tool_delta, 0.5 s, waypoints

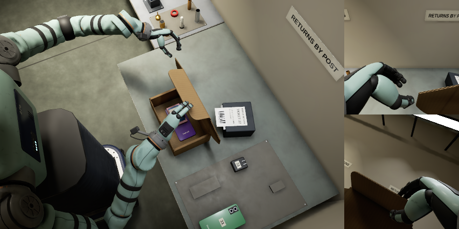R 14 777 339, 55 44 71, 44 -88 19, 31, tips 12 19 104, 18 62 105, 3 62 104. L -18 829 596, 49 71 -51, -72 0 -70, 30, tips 12 -18 105, 18 -60 105, 4 -61 105. Base. Camera 1019, -3 92 38, 100 3 0

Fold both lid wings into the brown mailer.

R385515469541507552499t500500500i500499500m501499501 L500500500500500500501t500500500i500500500m500500500 B500500500
